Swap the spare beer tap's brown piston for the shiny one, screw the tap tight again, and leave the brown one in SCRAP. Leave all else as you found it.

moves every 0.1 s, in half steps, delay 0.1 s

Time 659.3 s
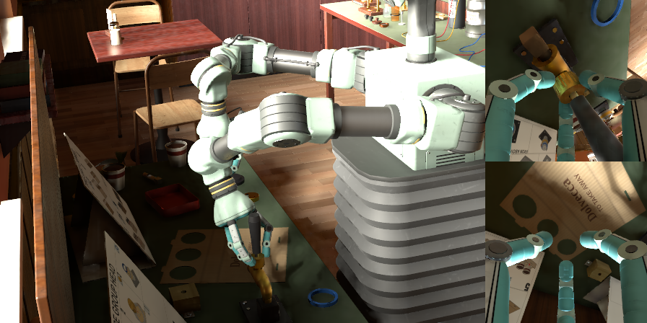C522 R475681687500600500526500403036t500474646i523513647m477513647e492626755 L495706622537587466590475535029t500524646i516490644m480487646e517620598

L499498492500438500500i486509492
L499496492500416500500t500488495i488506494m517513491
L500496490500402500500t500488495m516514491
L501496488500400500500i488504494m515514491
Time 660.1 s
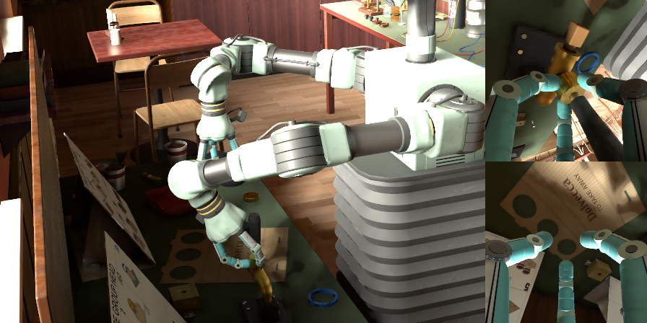C522 R475681687500600500526500403036t500474646i523513647m477513647e492626755 L494706620547587516514475596025t500523645i514493643m481487646e523629576

L511498491501400498500t500486493i485505492m518517488
L512498494501400498500t500484492i483506490m520518486
L513498495500400500500t500485493i484506491m519518487
L515496496500400500500
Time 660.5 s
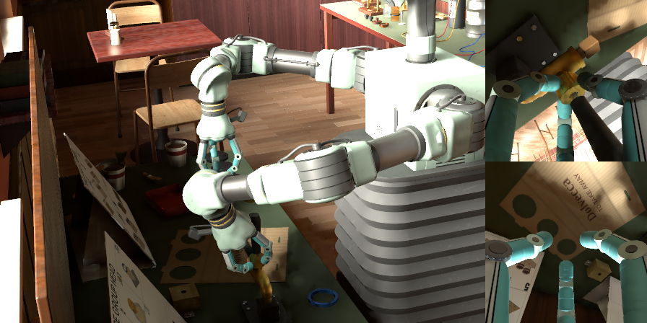C522 R475681687500600500526500403036t500474646i523513647m477513647e492626755 L495706619533587538463475589025t500522645i514492643m481487646e532633563

L516496499500398500500
L514496500501400498500i484505491m519519487
L515496503501404498500
L514496505502410501500e553498459
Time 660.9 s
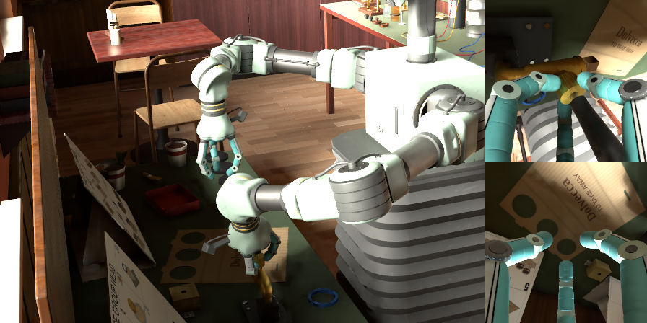C522 R475681687500600500526500403036t500474646i523513647m477513647e492626755 L496706618501587550415475546025t500523645i514493643m481487646e548637546

Re498504496 L513496506500414500500e541498470
Re498504496 L511496508500418500500e533518477
L512496511501416498500i483505491m519520486e528550485
L509498511502412501500e520566492
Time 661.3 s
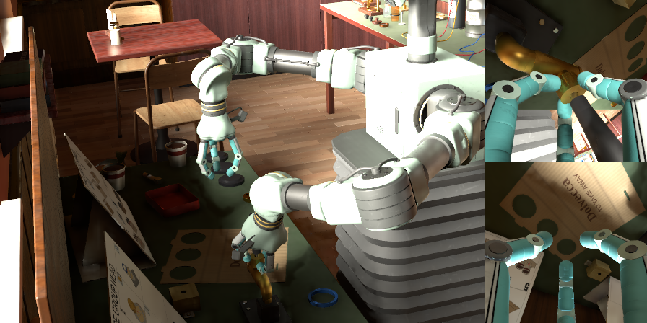C522 R475681687500600500526500403036t500474646i523513647m477513647e492627755 L497706618479587545403475503025t500523645i514492643m481487646e554637542

L509498511502408501500e500556507
L507496515499404502500
L506496516500400500500i485503492m518520486e450522536
L503496517500398500500e430514551
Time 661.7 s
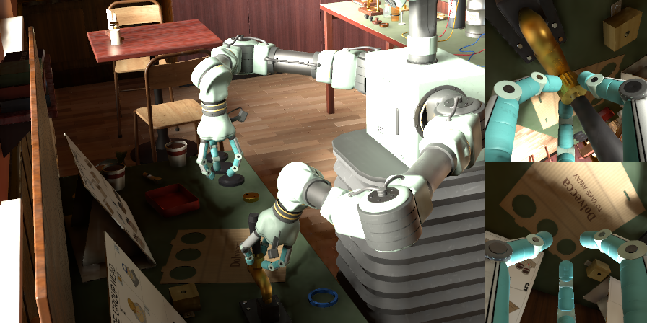C522 R476681687500600501526501403036t500474646i523513647m477513647e492627755 L499706619459587527416475451024t500523645i513493643m481488646e556646541

L501496516502400501500e415500567
L498496516499402502500e395456585
L497496515499404502500e391426599
L494496513499404502500t500483492m519521486e399428605
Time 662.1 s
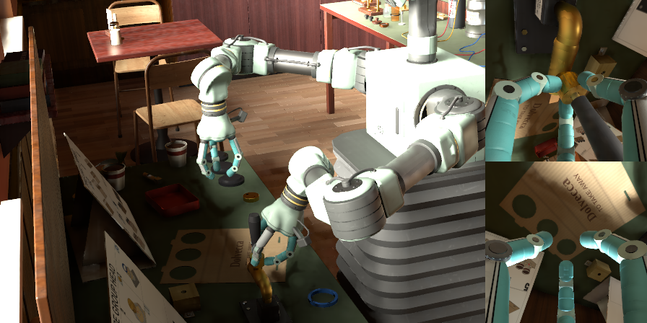C522 R475681687500600501526501403036t500474646i523513647m477513647e492627755 L499706621451587496465476409024t500523645i512493642m481488646e538641556

L492496511499402502500
L490496510499400502500
L490496510497398500500
L490496507497398500500m519521485
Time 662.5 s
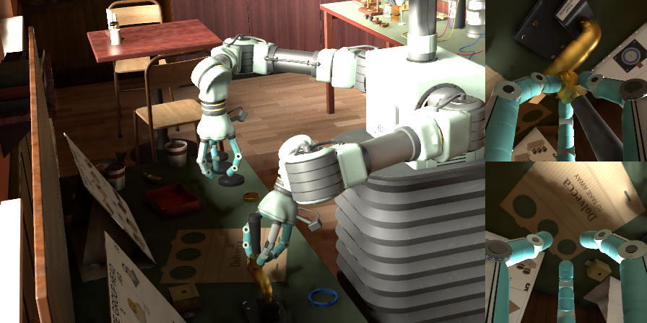C522 R475681687500600500526500403036t500474646i523513647m477513647e492626755 L498706622463587469523476406024t500523645i512493642m481488646e525637573

L489496505499402502500
L490496503499418502500
L493496500499438502500
L496496499499464502500t500482491i486503493m520522485
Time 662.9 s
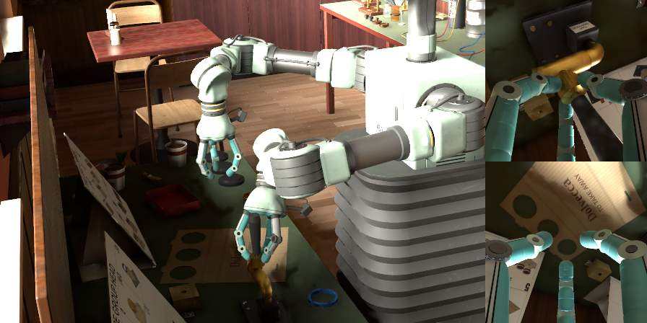C522 R475681687500600500526500403036t500474646i523513647m477513647e492626755 L497706623484587454566475429024t500523645i512493642m480489646e520640583

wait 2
Lm519522485
hold
Lt500485493i489503495m518516488
Lt500494498i496501499m506507497
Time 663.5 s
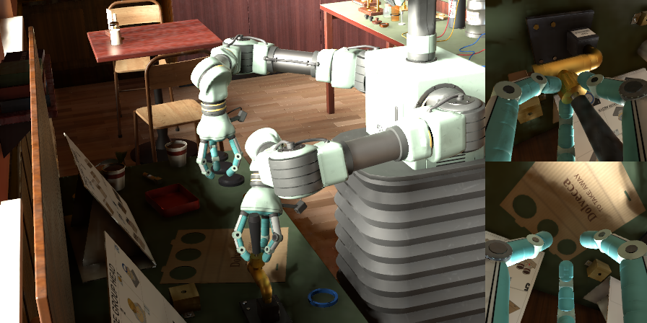C522 R475681687500600500526500403036t500474646i523513647m477513647e492626755 L497706623487587453571476434025t500524646i512492643m480488646e520640583

Lt500501500i501500500m499500500
Lt500502500i502499500m498499500
Lt500503500i503498500m497499500
Lt500503500i504497500m497499500
Lt500505500i509495502m495498500
Lt500505500i509495503
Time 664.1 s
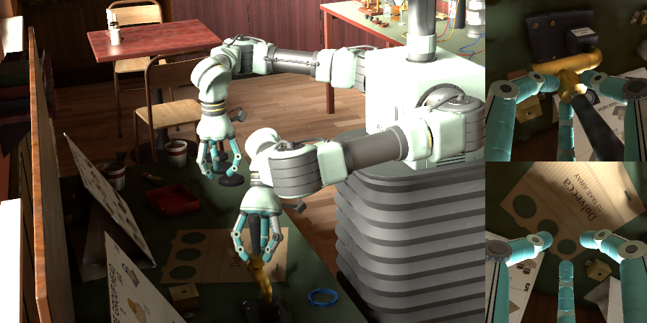C522 R475681687500600500526500403036t500474646i523513647m477513647e492626755 L497706623486587453571475434033t500528646i516490643m477486646e520640584

Lt500502500i508496503
Li505497502
L504496498500502500500t500499500i503498501
L504496498500518500500t500500501i502499501
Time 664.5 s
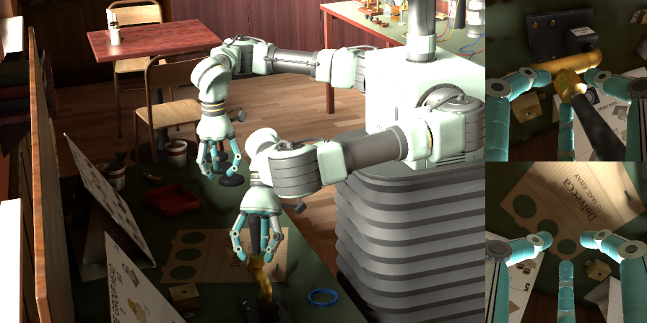C522 R475681687500600500526500403036t500474646i523513647m477513647e492626755 L497706623486587452571475434044t500531646i524486646m474485646e520640584

L508494496500542500500
L509496494499574502500
L513498492499600502500
L513500489500614500500
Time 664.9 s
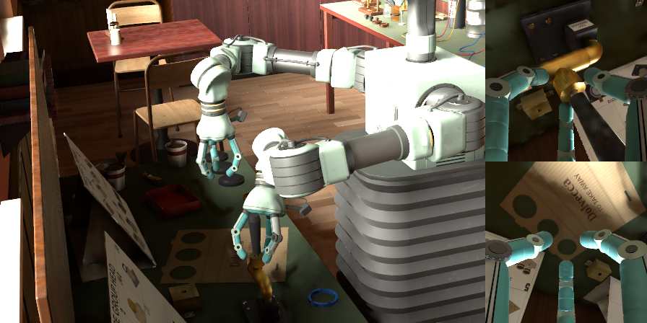C522 R475681687500600500526500403036t500474646i523513647m477513647e492626755 L497705622476587456556475421045t500531647i526485647m474485646e521638581

L512500486500620500500
L509498487500622500500
L508498486500622500500e596500379
L505498486500622500500e604496388
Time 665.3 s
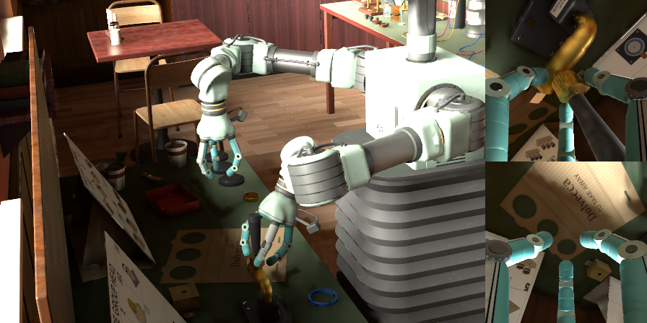C522 R475681687500600500526500403036t500474646i523513647m477513647e492627755 L498706621452587487481475405046t500531647i526485647m474485646e535637559

Re500502497 L502496487500620500500e606488399
Re500498497 L500488490502614501500e592478423
Re500498497 L497482490503604500500e567460450
L495478494503596500500e541446473
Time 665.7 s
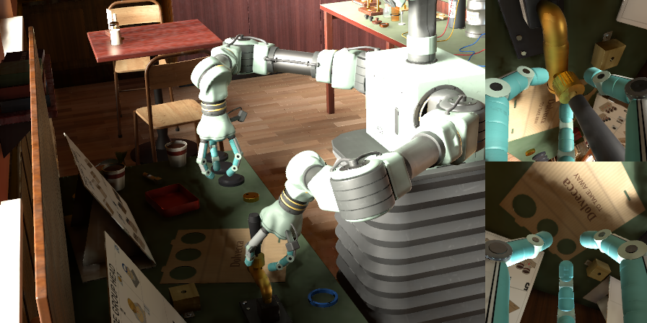C522 R475681687500600500526500403036t500474646i523513647m477513647e492627755 L498706620454587517428475435046t500531647i526485647m474485646e548635546

L493482495502586501500e520452489
L494492498502578501500e500466503
L494496498502572501500
L494498498500572500500
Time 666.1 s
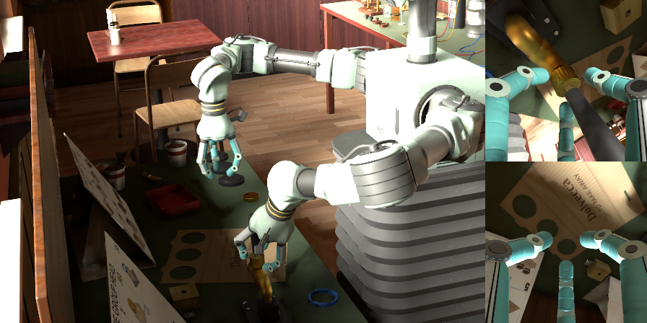C522 R475681687500600500526500403036t500474646i523513647m477513647e492626755 L498703619470587540405475482046t500531647i526485647m474485646e554627542

L496496499500572500500
L496496502500574500500
L495496504502580501500e464538523
L495500504502590501500e450544536
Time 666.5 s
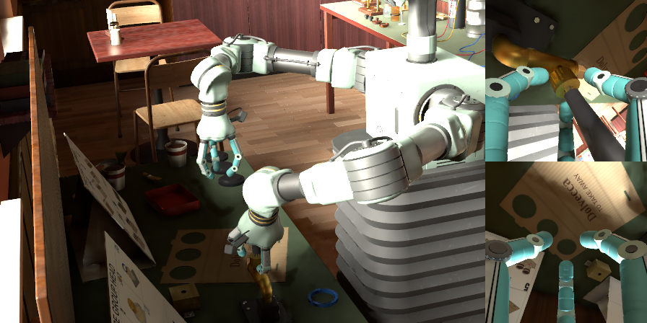C522 R475681687500600500526500403036t500474646i523513647m477513647e492626755 L496703618492587549407475529046t500531647i526485647m474485646e549628546

L493504503502598501500e439550548
L492510504500606500500
L491514509500612500500
L493512510499618502500
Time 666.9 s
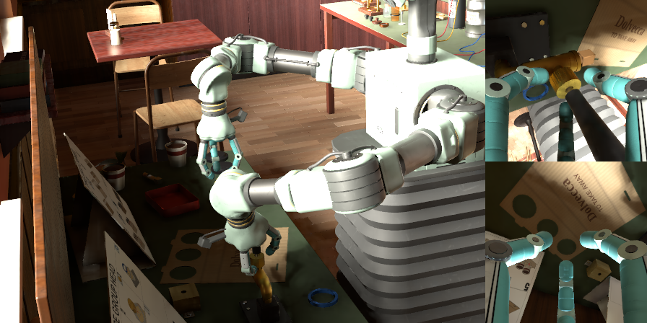C522 R475681687500600500526501403036t500474646i523513647m477513647e492626755 L496704619517586547433475570046t500531647i526485647m474485646e541633552

L494504513500622503500
L496498512500624503500
L498496513500624500500
L501498513500624500500
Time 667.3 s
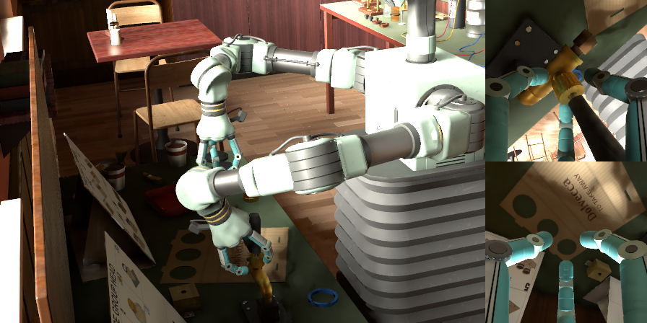C522 R475681687500600500526500403036t500474646i523513647m477513647e492626755 L495706620546587520506475596046t500531647i526485647m474485646e523629576

L502496514500622500500
L505492513500622500500
L507488510499618502500
L507494507500598500500
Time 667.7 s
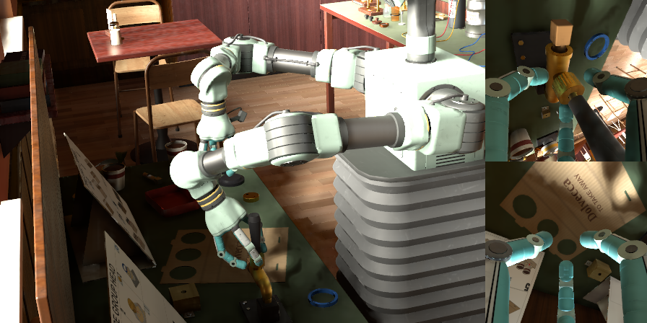C522 R475681687500600500526500403036t500474646i523513647m477513647e492626755 L495705622547587483570475567046t500531647i526485647m474485646e517623594

L508502506500572500500
L506506502500538500500
hold
hold
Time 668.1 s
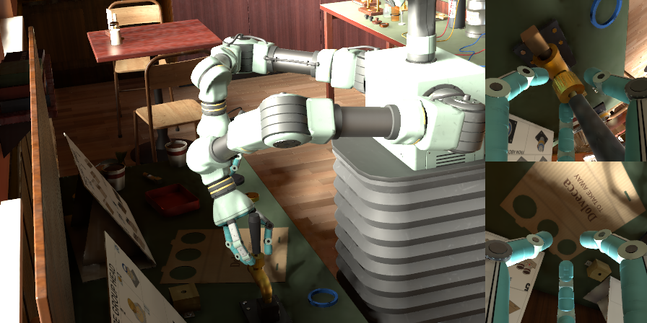C522 R475681687500600500526500403036t500474646i523513647m477513647e492626755 L495706622537586466591475534046t500531647i526485647m474485646e517620598

L504498498500500500500
hold
Lt500495500i496502500m503501501
Li496503500m503502501
L503498500502500501500t500495500i495503500m504502500
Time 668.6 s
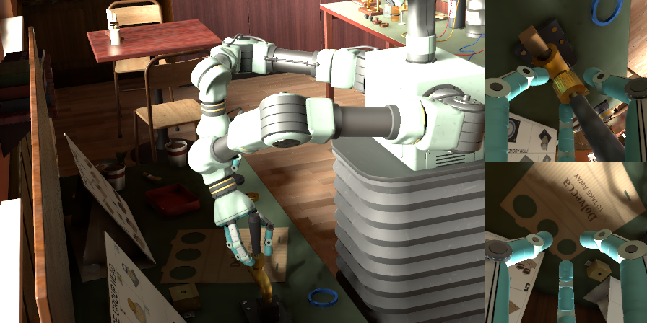C522 R475681687500600500526500403036t500474646i523513647m477513647e492626755 L495706622536586465591475532042t500529647i525486647m475485647e517620598

Lt500495500i496503500m505503500
Lt500496499i495503498m506503498
Lt500487495i484509492m517510492
L503498500500498500500
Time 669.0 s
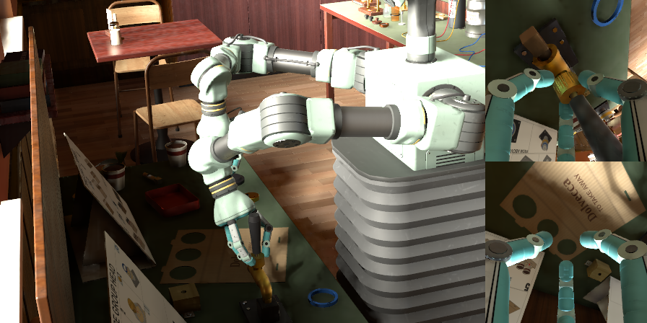C522 R475681687500600500526500403036t500474646i523513647m477513647e492626755 L495706622536587466591475532031t500524647i519489646m478487647e517620598

L501498498500484500500i490505495
L498496496500464500500t500491496i494503498m513508494
L497496493500436500500m513509494
L497496490500416500500t500490495i492503496m514510493
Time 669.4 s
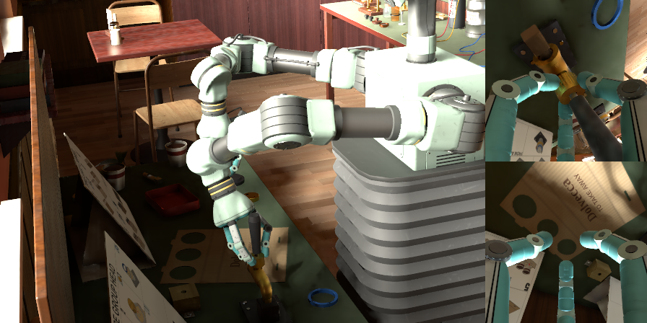C522 R475681687500600500526500403036t500474646i523513647m477513647e492626755 L495706622539587469588475540027t500522646i515492644m480487646e517621597

L498498489500404500500t500489495i490504495m515511492
L499498487500400500500m515512492
L501496488500400500500t500490496i492503497m513511493
L504496488500400500500t500491496i494502498m512510494
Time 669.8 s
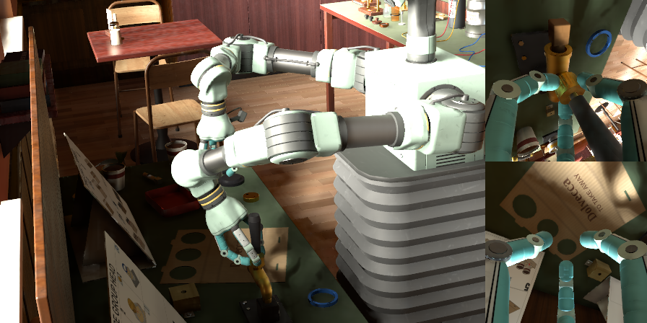C522 R475681687500600500526500403036t500474646i523513647m477513647e492626755 L495706621550587497549475584026t500522646i515492644m479487646e520627584

L505496489500400500500t500490496i492503497m514511493
L508498489500400500500t500488495i490504495m515512492
L510498490501398498500t500492497i494501498m510510495
L511496491501398498500i494502497m511510494
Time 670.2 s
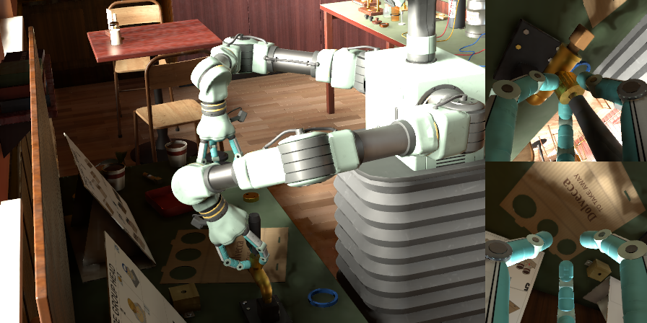C522 R475681687500600500526500403036t500474646i523513647m477513647e492626755 L495706620542587526492475597026t500522646i515492644m479487646e529632567

L512496494501398498500i495501498m510510495
L513498495500400500500t500491496i493502497m512511494
L514498498500400500500t500489495i491503496m513512492
L514498498500400500500t500488495i489504495m515513492e573510434
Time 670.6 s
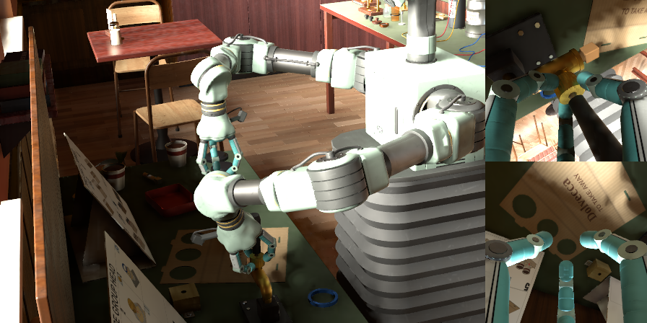C522 R475681687500600500526500403036t500474646i523513647m477513647e492626755 L495706619523587544444475579027t500522646i516492644m479488646e539635555

L514496500501402498500t500490496i491503497m513512493e564502447
L513496502501406498500t500491496i493501497m511511494
L512496504501412498500
Re498504496 L513498506501414498500t500491496i493501497m510510494e536528477
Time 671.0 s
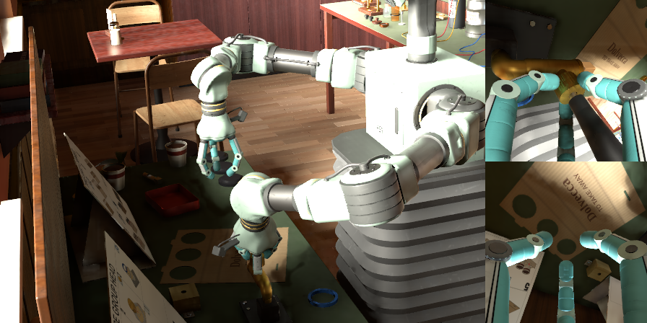C522 R475681687500600500526500403036t500474646i523513647m477513647e492626755 L497706619494587549409475534027t500523646i516492644m479488646e551636544

L511498508501414498500m511511494e533558482
L511498508501410498500t500489495i491502496m512512493e519570494
L510496510501406498500t500486494i487504495m516514491e502560504
L509496511501402498500t500484493i485506493m519515489e476538520
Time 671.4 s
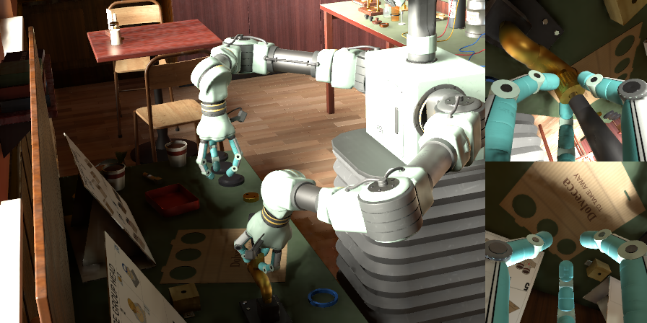C522 R475681687500600500526500403036t500474646i523513647m477513647e492626755 L498706619468587538406475477027t500523646i516492643m479489646e557645540

L508496513500398500500t500483492i485506493m520515488e450522536
L505496513500398500500t500484493i486505493m519515489e429508552
L504496515500398500500t500485494i487505494m518514490e411492567
L501498516500402500500t500486494m517514490e395448582
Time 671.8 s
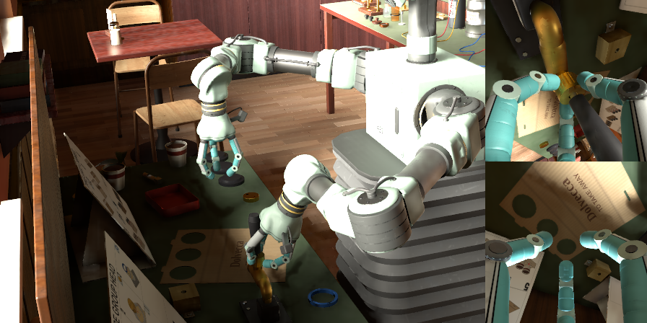C522 R475681687500600500526500403036t500474646i523513647m477513647e492626755 L498706620452587513436475427026t500522646i515492644m479489646e547647548

L500498514500404500500i488504494m516514490e391422599
L498498513498404499500t500487494i489503495m516513491e400434603
L496496512498400499500m515513491e416468605
L495496511498398499500
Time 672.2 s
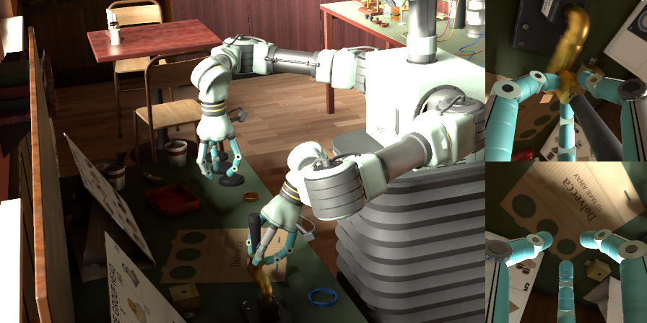C522 R475681687500600500526501403036t500474646i523513647m477513647e492626755 L498706621453587485487476404026t500523646i515492644m479489646e530637565

L493496510498398499500
L491498509498398499500
L493498507498400499500
L494496505500418500500
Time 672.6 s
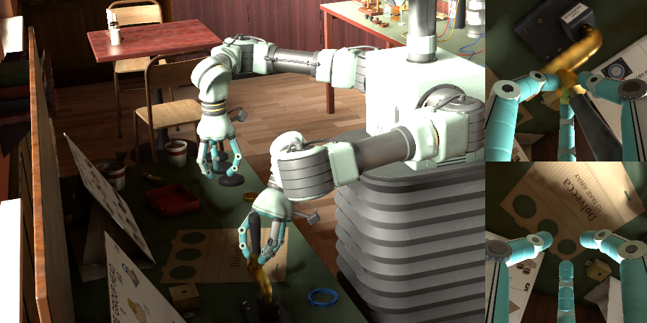C522 R475681687500600500526500403036t500474646i523513647m477513647e492626755 L498706622467587463538476411026t500523646i515492644m479489646e523638576

L495496504500440500500
L499492502500468500500
L500490500t500486494i488504495m517513491
L501490498500496500500
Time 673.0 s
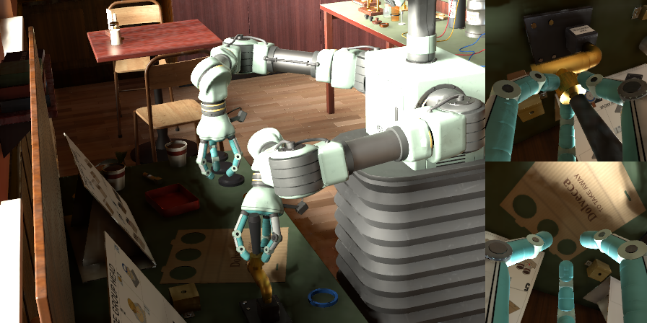C522 R475681687500600500526500403036t500474646i523513647m477513647e492626755 L497706622485587453571476433026t500523646i515492644m479489646e520640583

Lt500488495i491503496m514511492
Lt499487494i490504495m515512491
hold
hold
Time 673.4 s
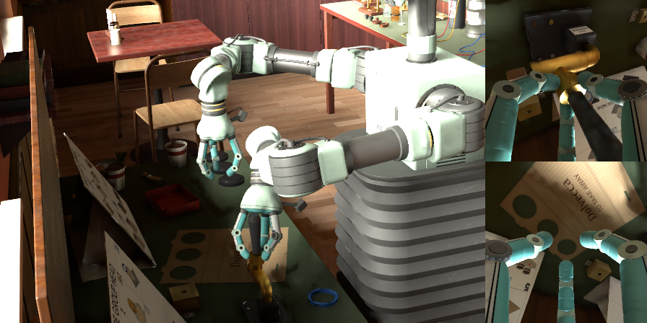C522 R475681687500600500526500403036t500474646i523513647m477513647e492626755 L497705622486587453571476434026t500523646i515492644m479489646e520639583

L503490500
L503480500
L503456500
R503498495 L504434498498502499500t499489495i493503496m514511492
R511504478 L504400491500516500500t499491496i495501498m512510494
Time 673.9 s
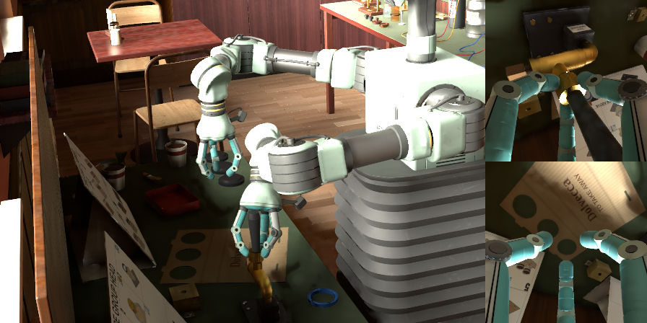C522 R475681687500600500526500403036t500474646i523513647m477513647e492626755 L497702623486587453571476434026t500522646i515492644m479489646e520637583

R520514455 L508382479500532500500t499490496i494502497m513511493
R530526420 L519400435500550500500t499488495i491504496m516512492
R539536393 L530440389500560500500t499486494i488506494m518514490
R544542376 L535478353500568500500t499485493i487506493m518514489
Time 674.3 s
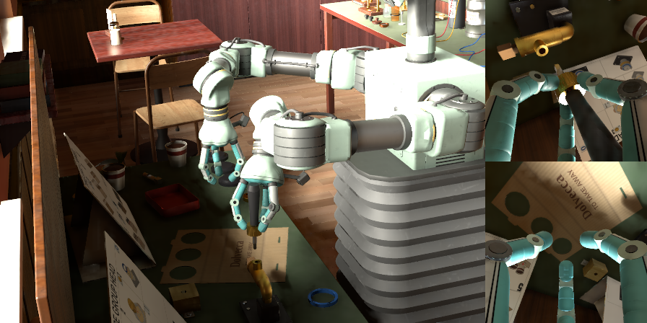C522 R478684679500600500526500403036t500474646i523513647m477513647e488629745 L498683617476587456556475421026t500522646i515491644m479489646e528621570

R544544372500498500500 L536494342500570500500
R545542375 L537498345500570500500t499486494i488506494m518514490
R544542379 L537498347498568499500t499486494
R543546384 L538498350500568500500
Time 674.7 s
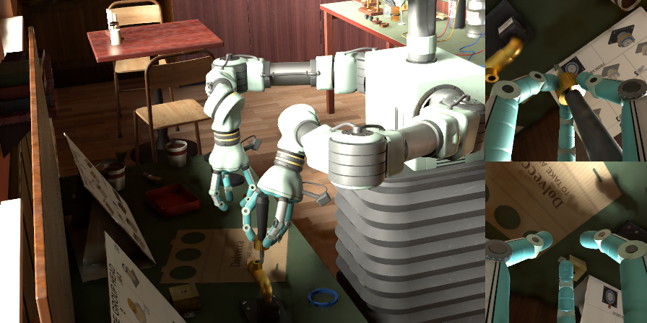C522 R485692656500600501527501404036t500474646i523513647m477513647e486635723 L503682589460587471518476405026t500522645i515492644m479489646e558624540

R541554390 L535496353499566502500
R534568411 L528496378499554502500
R524578439 L521496412498540503500
R512576469497500500500 L510494455499522502500
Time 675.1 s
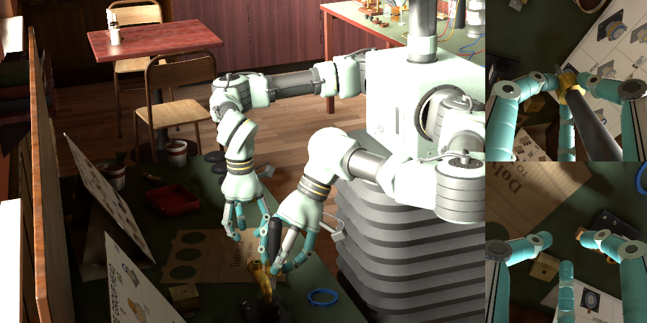C522 R492703637500600501527501404036t500474646i523513647m477513647e488644706 L508682565452587487482476405026t500522645i515492644m479489646e592630527

R504564488 L503494485
R502542497 Lt499487494i489506494m517513490
R501524498
R503510500
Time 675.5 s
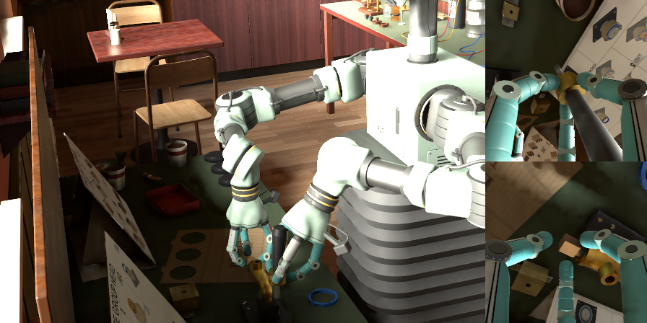C522 R493714634500600500527500404036t500474646i523513647m477513647e489650704 L509682562451587490475476406026t500522645i515492644m479489646e595631527

hold
R503498502
Lt499486494i489506493m518513490
hold
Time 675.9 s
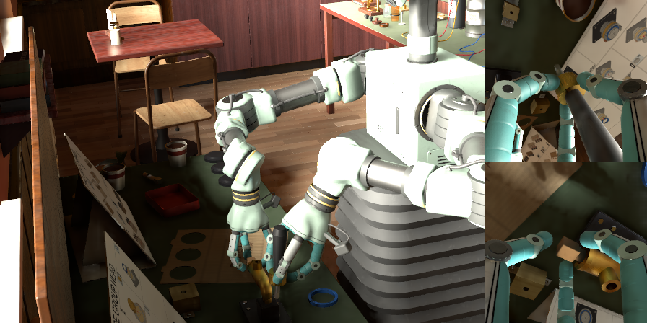C522 R493715633500600500527500404036t500474646i523513647m477513647e489651704 L509682561451587490476476406026t500522645i515492644m479489646e596631527

hold
hold
R502496504 L499496504t499486494i488507493m519514489
R501496506
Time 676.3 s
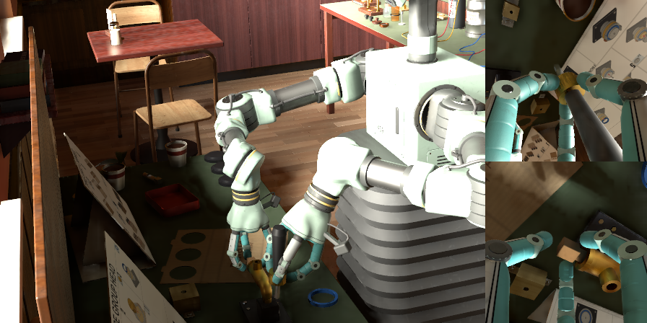C522 R493715633500600500527500404036t500474646i523513647m477513647e489651704 L509682561451587490476476406026t500522645i515492644m479489646e595631527

L498496506t499485494i487507493
hold
hold
Lt499487494i488506493m517514490
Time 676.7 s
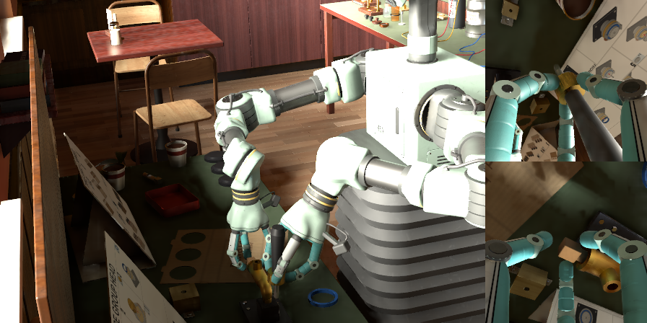C522 R493715634500600500527500404036t500474646i523513647m477513647e489651704 L508682562451587490476476406026t500522646i515492644m479489646e595631527

L503496502t499488494i489506494m516513491
Rt500507500i494496500m506496500 Lt499489495i491505495m515512492
Rt500512500i490494500m510494500 Lt499488495
Rt500512500i490494500m510494500 Lt499487494i490505494m517514490
Rt500507497i491495496m509495496 Lt499487494i489505494m518514490
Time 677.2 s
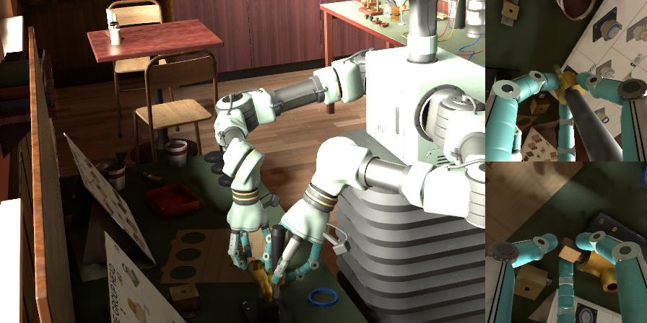C522 R493715634500600500527500404019t500484647i516509647m485509647e489651704 L509682562451587490476476406026t500522646i515492644m479489646e595631527

Rt500514491i479488486m520489486
Ri479488485m520489486 Lt499486494i489506494
Rt500514492i476487484m522488485
Rt500516490i474487482m524488483
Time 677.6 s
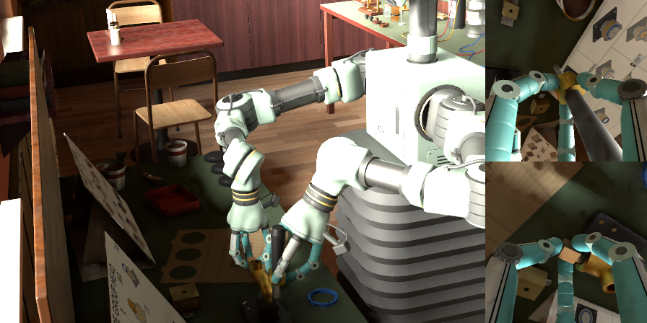C522 R493715634500600500527500404013t500487644i515507645m487506645e489651704 L509682562451587490476476406026t500522646i515492644m479489646e595631527

hold
hold
hold
Ri474487482
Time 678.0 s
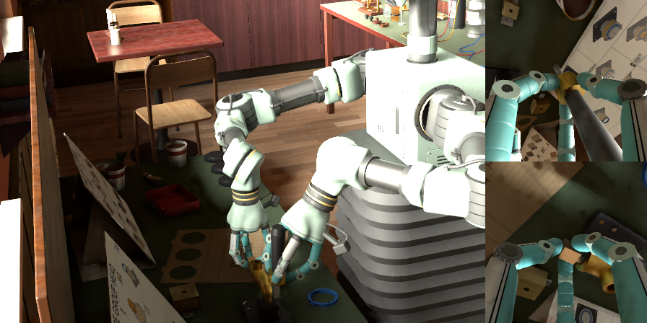C522 R493715634500600500527500404013t500488644i515507645m487506645e489651704 L509682562451587490476476406026t500522646i515492644m479489646e595631527

hold
hold
R501496506
R498496513
R495496524
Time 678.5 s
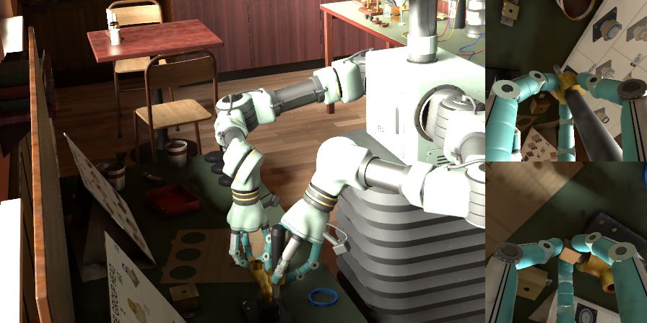C522 R493715634500600500527500404012t500488643i514507645m487507645e489651705 L509682562451587490476476406026t500522646i515492644m479489646e595631527

R492496536t500517489i470485477m528486478
R489496544t500517489i467483473m531484474
R488496548t500518488i464482468m534483470
R489496551
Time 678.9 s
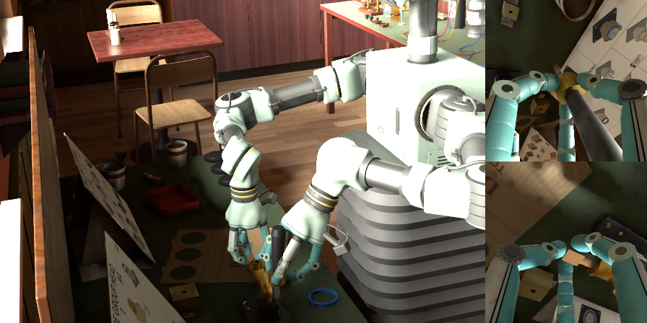C522 R491715638500600500527500404009t500492642i514507645m487506644e488651709 L509682561451587490476476406026t500522646i515492644m479489646e595631527

R489496551
R490498545t500513492i468486476m530487477
R490498542t500509495i472490481m526490482 Lt499487494i490505495
R491498540
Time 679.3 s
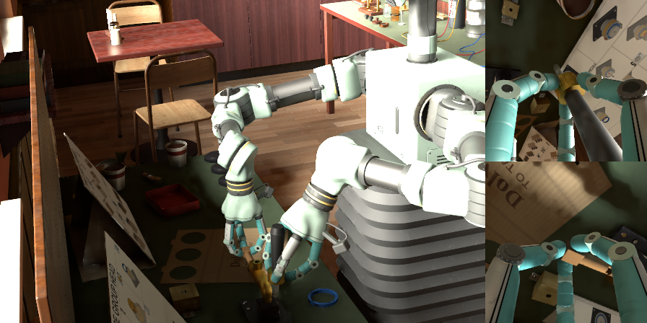C522 R489715648500600500527500404010t500491642i514506645m487506644e487650718 L508682562451587490476476406026t500522646i515492644m480489646e595631527

R490496542
R488496548 Lt499486494i489505494m518515489
R484492557
R474484575
